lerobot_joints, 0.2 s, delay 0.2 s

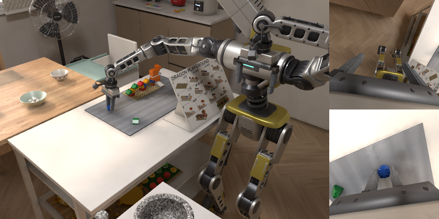R joints 24 82 -48 57 -80 58 -24, 334 -667 42, 14 -2 -99, -12 -99 1, 30. L joints 144 42 -103 112 135 -98 69, 308 146 446, 0 0 -100, 0 -100 0, 110. Torso joints 409. Base. Camera 1195 583 924, -61 -59 -52, -69 72 -1
{"right_j1.pos": 23.6, "right_j2.pos": 81.6, "right_j3.pos": -47.9, "right_j4.pos": 56.9, "right_j5.pos": -80.0, "right_j6.pos": 58.2, "right_j7.pos": -24.3, "right_grip.pos": 27, "left_j1.pos": 143.7, "left_j2.pos": 41.7, "left_j3.pos": -102.8, "left_j4.pos": 111.7, "left_j5.pos": 135.4, "left_j6.pos": -98.1, "left_j7.pos": 68.7, "left_grip.pos": 100, "t1.pos": 408.8, "forward.pos": 0.0, "left.pos": 0.0, "turn_left.pos": 0.0}

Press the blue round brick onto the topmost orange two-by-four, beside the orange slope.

{"right_j1.pos": 11.1, "right_j2.pos": 104.2, "right_j3.pos": -65.4, "right_j4.pos": 72.4, "right_j5.pos": -43.2, "right_j6.pos": 41.4, "right_j7.pos": -44.0, "right_grip.pos": 0, "left_j1.pos": 143.8, "left_j2.pos": 41.6, "left_j3.pos": -102.8, "left_j4.pos": 111.7, "left_j5.pos": 135.4, "left_j6.pos": -98.1, "left_j7.pos": 68.8, "left_grip.pos": 100, "t1.pos": 408.8, "forward.pos": -0.2, "left.pos": 0.0, "turn_left.pos": 0.0}
